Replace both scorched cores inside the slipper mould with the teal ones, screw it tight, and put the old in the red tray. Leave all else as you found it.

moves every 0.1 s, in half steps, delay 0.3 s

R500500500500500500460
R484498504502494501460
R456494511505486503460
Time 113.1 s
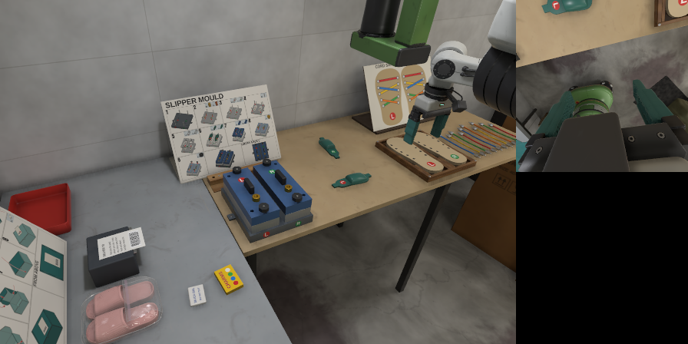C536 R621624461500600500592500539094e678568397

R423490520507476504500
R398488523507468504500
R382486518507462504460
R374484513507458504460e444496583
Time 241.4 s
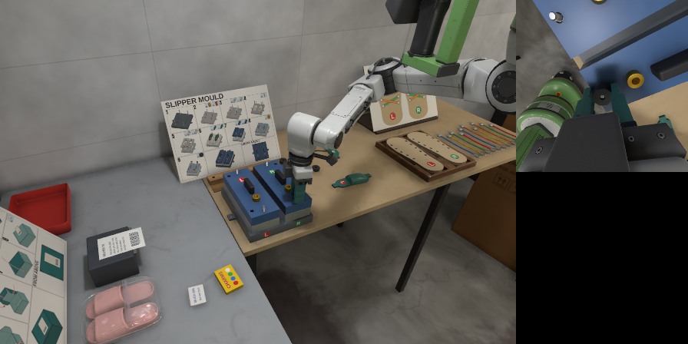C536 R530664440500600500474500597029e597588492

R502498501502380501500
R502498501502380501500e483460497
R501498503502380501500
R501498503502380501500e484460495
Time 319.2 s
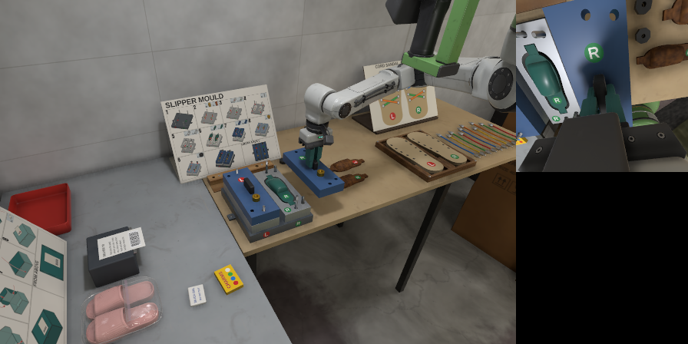C536 R545655476501600500591500542016e627585502

R410488456e406496470
R432504466e429504472
R457510479e457510479
R480504490e480502490
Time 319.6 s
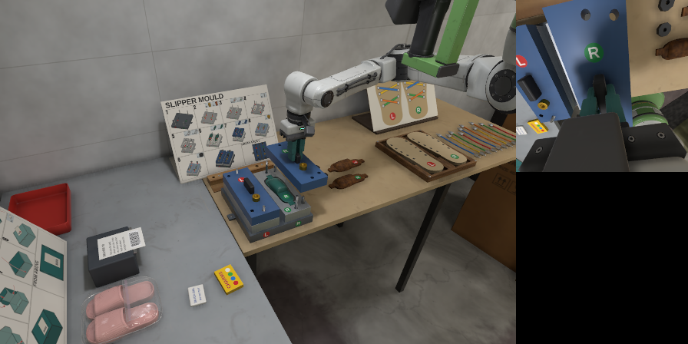C536 R528647468501600500591499542016e610580499

Re492496498
hold
R500490500
hold
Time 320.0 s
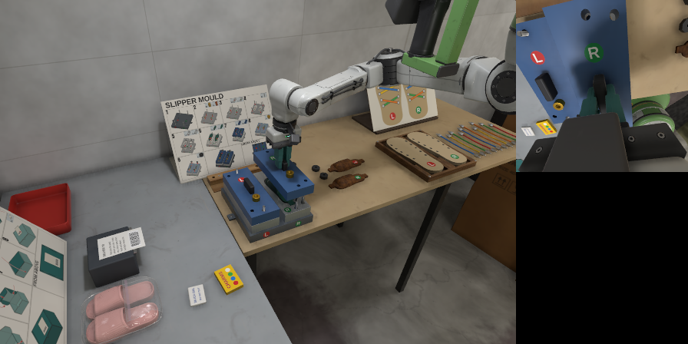C536 R519650464500600500591500542016e599582495

R500494500
R500496500
R500498500
R500500500
R500502500
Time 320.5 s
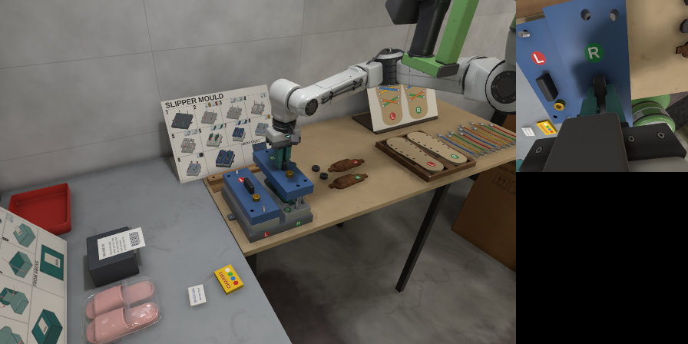C536 R519651464500600500591500542016e599582495

R501502498
R501500498
R501500498
R500502500e500500500
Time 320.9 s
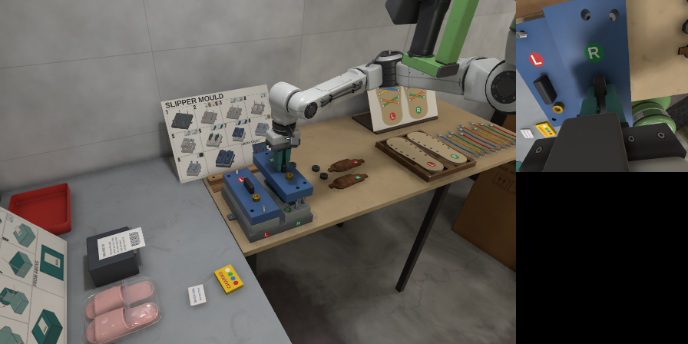C536 R519653464500600500591500542016e599584494

R500502500
R502500501
R503500499
R501502498
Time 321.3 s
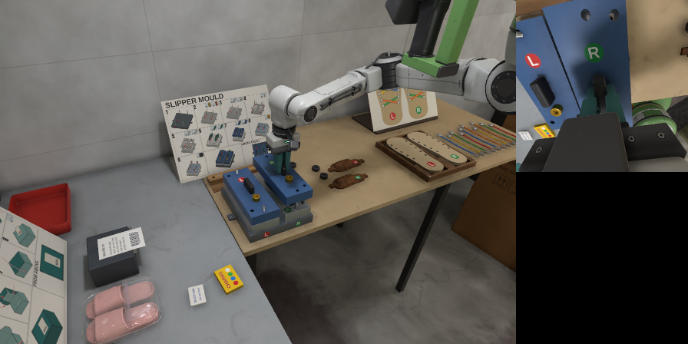C536 R519655464500600500591500542016e599585494

R500502500
R500502500
R500502500
R501502498e498500499
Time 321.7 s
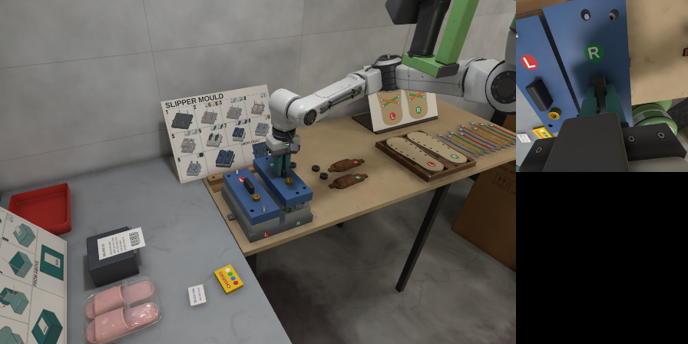C536 R519658464500600500591500542016e599586494

R501500498e498500499
R500500500e498500499
R500502500e498502499
R501502498e500502500
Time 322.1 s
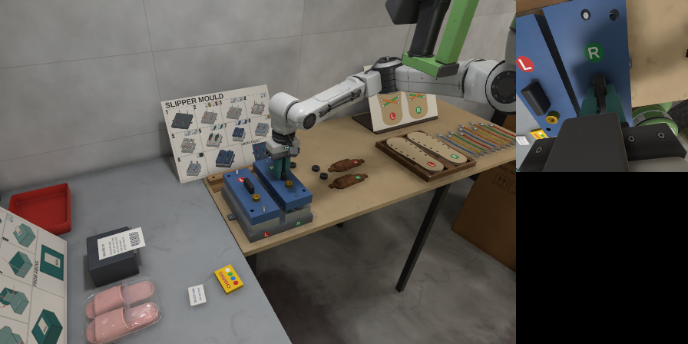C536 R519660464500600500591500542016e599588493

R503502499e500502500
R502500501e498500499
R500500500e498500499
R500508500500500500516e498502499
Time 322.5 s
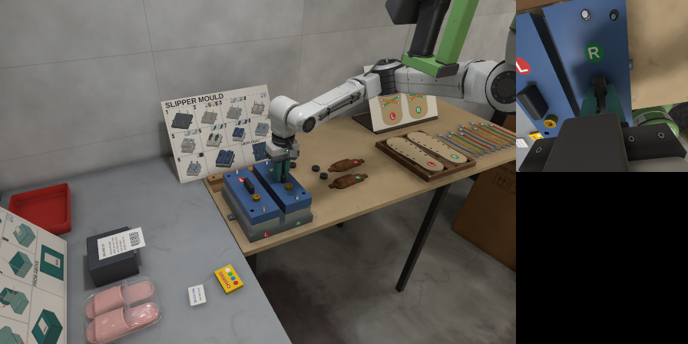C536 R519663464500600500591500542016e599589493

R501506498e498500499
hold
hold
hold
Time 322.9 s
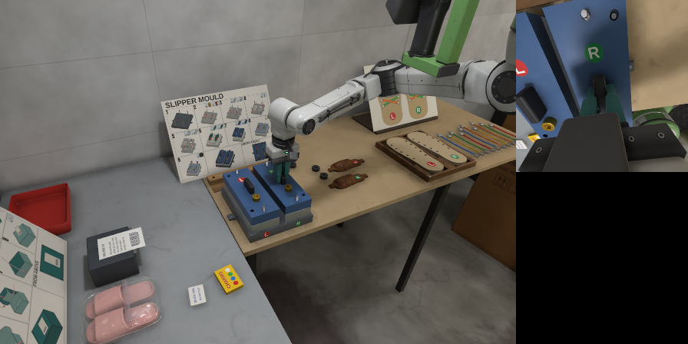C536 R519664464500600500591500542016e599590492

hold
hold
hold
hold
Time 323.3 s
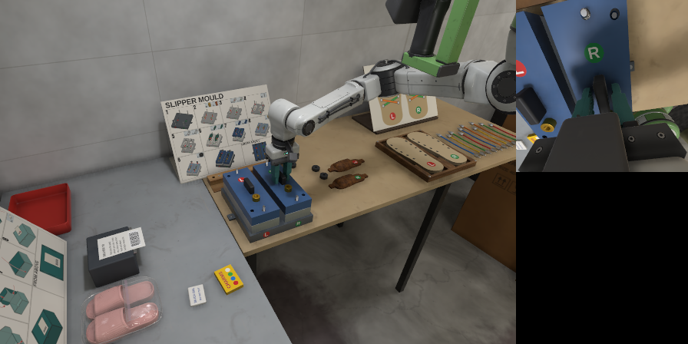C536 R519665464500600500591500542032e599590492

hold
R500478500
R502456501
R509446508
R522452518500498500500
R547468539e553476529
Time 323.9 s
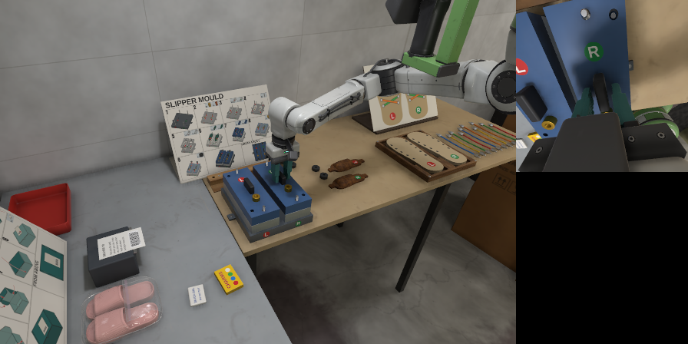C536 R519662464500600500591500542032e599589492

R572484559500498500508e579480535
R587494573498496499500e596486534
R593498578498496499500e606490528
R595500579500496500500e606490521
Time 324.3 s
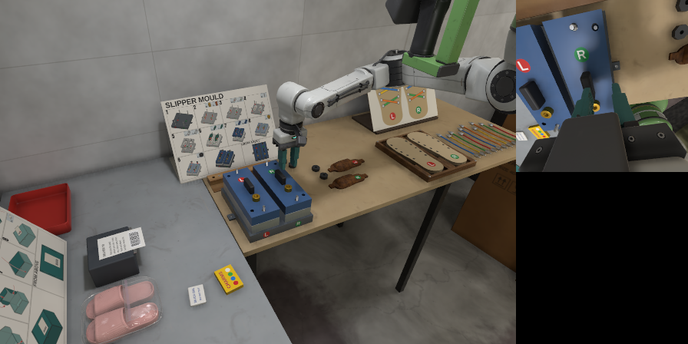C536 R527654470500600500590500543032e605584497

R594502577e603486515
R588514571501498498500
R577534562501496498500
R556568547500496500500
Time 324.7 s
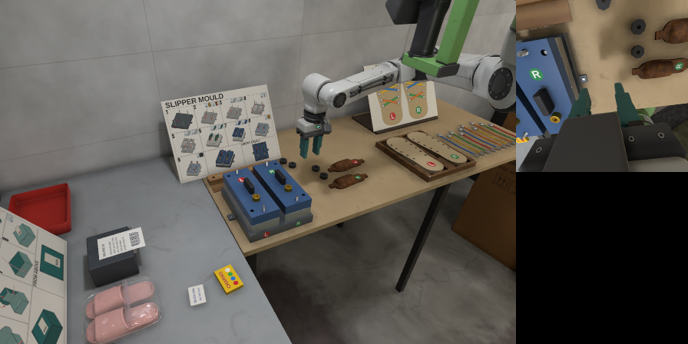C536 R544653484500600500589500546040e628581503

R537592531500496500500e528542489
R519590516
R508568507
R503538502
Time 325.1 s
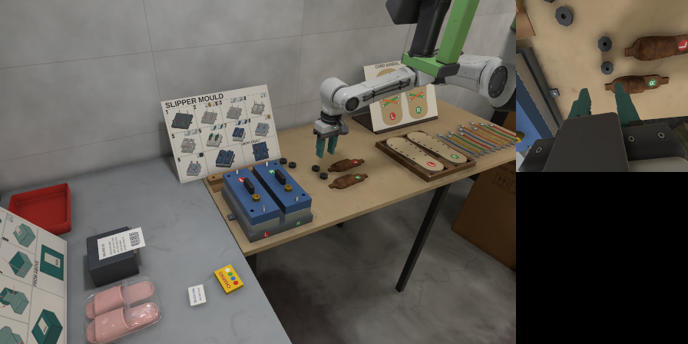C536 R562664498500600500588500548040e645584502

R503512499
hold
hold
R500514500
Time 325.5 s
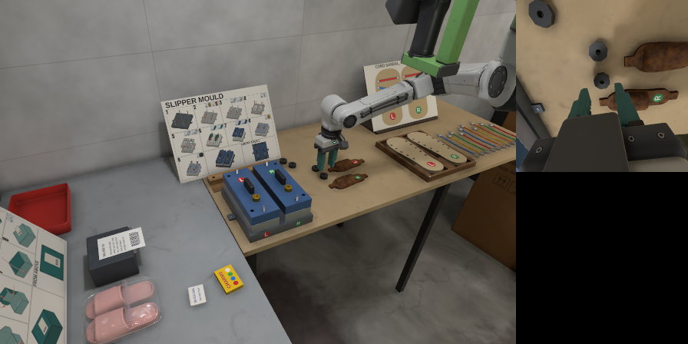C536 R564677500500600500587500549040e645591500

R499530502
R498540499
R500540500
R500536500e491514495
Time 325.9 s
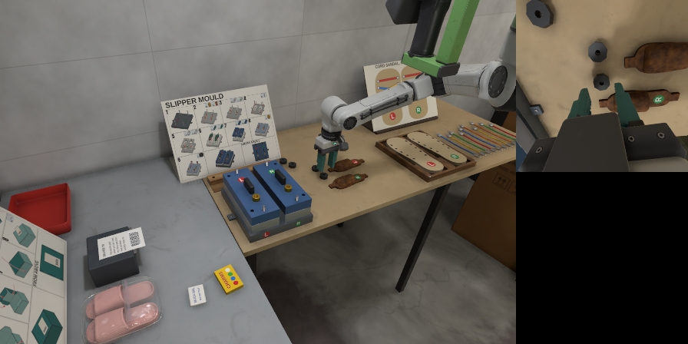C536 R564679500500600500587500549040e645592500

R500530500
R500516500
hold
R500500500
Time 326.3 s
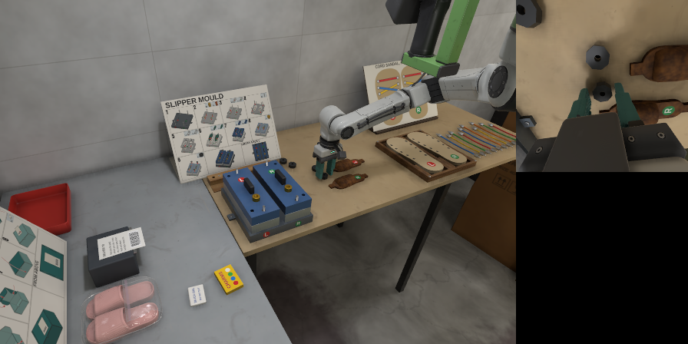C536 R563687500500600500587500549040e644597498

R500500500500500500480
hold
hold
hold
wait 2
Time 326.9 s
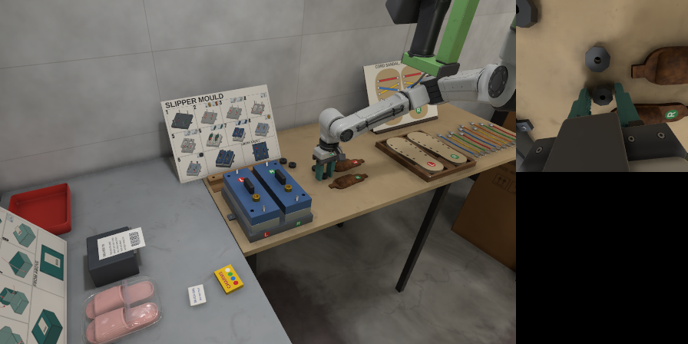C536 R563688500500600500587500549040e643598498

hold
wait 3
R500476500500476500500
R501452498500450500500
R499436495500420500500e496430523
